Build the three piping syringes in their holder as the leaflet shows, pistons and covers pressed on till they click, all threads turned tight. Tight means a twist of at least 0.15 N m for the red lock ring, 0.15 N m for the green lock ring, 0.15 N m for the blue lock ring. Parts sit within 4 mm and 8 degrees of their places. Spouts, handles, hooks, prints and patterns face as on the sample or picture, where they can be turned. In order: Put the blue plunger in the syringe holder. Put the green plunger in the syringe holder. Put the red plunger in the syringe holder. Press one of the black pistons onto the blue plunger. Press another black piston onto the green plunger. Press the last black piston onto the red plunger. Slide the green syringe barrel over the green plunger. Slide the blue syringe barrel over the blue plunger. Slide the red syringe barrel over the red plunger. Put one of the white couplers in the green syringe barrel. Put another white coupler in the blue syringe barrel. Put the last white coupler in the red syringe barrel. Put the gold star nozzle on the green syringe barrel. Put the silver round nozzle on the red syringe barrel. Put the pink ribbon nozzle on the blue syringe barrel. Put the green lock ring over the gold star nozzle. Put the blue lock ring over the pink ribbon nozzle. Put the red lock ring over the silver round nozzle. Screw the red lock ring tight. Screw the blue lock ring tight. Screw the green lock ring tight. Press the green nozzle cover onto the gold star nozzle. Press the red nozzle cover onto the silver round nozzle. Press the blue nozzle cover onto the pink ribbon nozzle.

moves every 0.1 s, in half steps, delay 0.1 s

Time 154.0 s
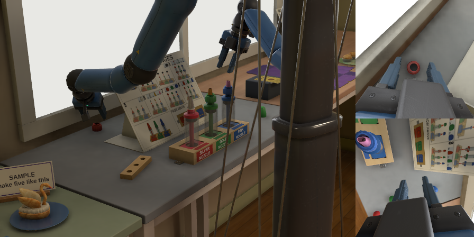C519 R538624731465593509421466551034e593610667 L421663727510575566599500485058e470596636

hold
L502500498
hold
L500508500
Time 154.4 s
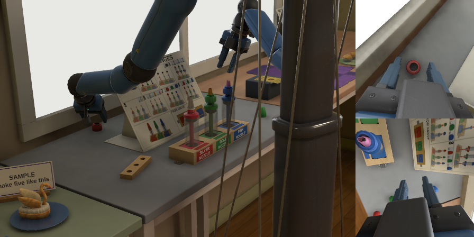C519 R538623731465593509421466551034e593610667 L421665727510575566599500485058e470595636

L501520504
L503528505
L502528502500500500460
L502520500500500500460
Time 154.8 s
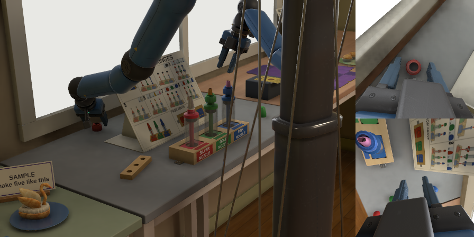C519 R538624731465593509421466551034e593610667 L421669728510575566599500485058e468593638

L500508498498500500460
hold
L500498500500500500500
hold
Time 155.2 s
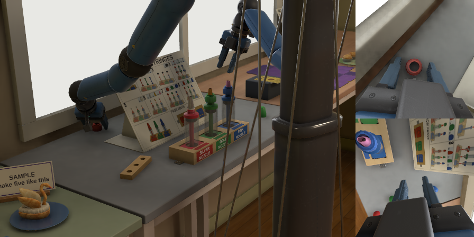C519 R538624731465593509421466551034e593610667 L422672728510575565599500485058e467592640

hold
L500500498500500500460
L500500498500500500464
hold
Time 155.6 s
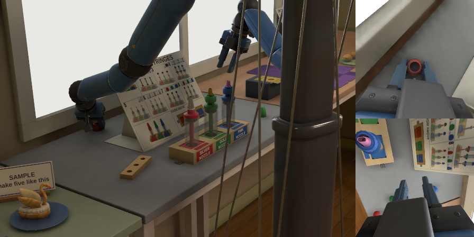C519 R538624731465593509421466551034e593610667 L422672728510575565599500485035e467592640

hold
L500488500
L500470498
L496448483
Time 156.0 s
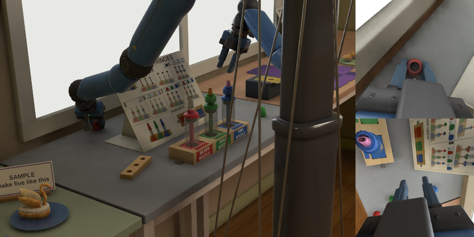C519 R538624731465593509421466551034e593610667 L422670728510575565599500485034e468593639

L493428457
L489428430
L485440411
L486458417
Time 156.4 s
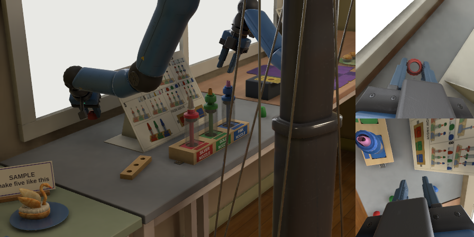C519 R538624731465593509421466551034e593610667 L419656716509575565599500485034e474600629

L489474440
L493488468
L498496489
hold
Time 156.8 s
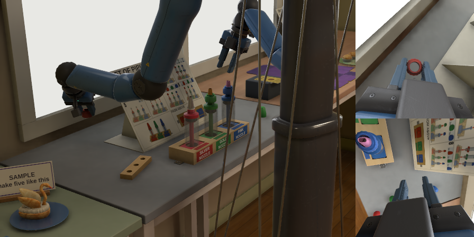C519 R538623731465593509421466551034e593610667 L417651705510575565599500485034e477604621

hold
hold
B498499501
B494495505
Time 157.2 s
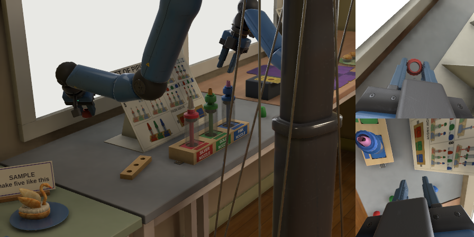C519 R538624731465593509421466551034e593610667 L417651705510575565599500485034e477604621

B488489510
B483483515
B477479519
B473475523
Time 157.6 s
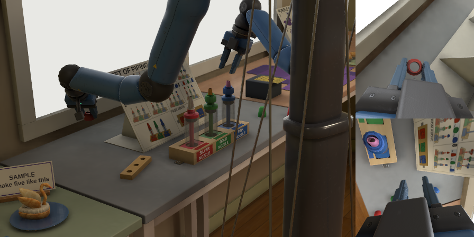C519 R541624728465593508419466549034e598610666 L421652698508575565599499489034e483604617

B468471526
B465467529
B463465532
B462463533
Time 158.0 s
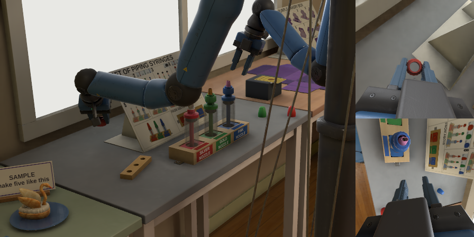C519 R552623719464593504415466540034e615610663 L436651677501575566600500498034e507604602

B461462534
B460461535
B460462535
B461463533
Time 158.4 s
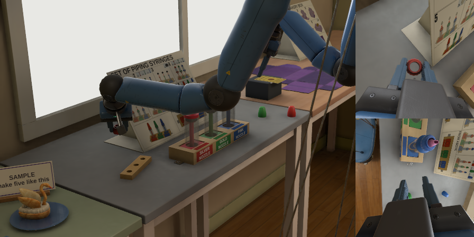C519 R565623711464593500411466531034e633610662 L454651656494575566600500509034e532604590

B464466531
B467468529
B470472526
B474476522
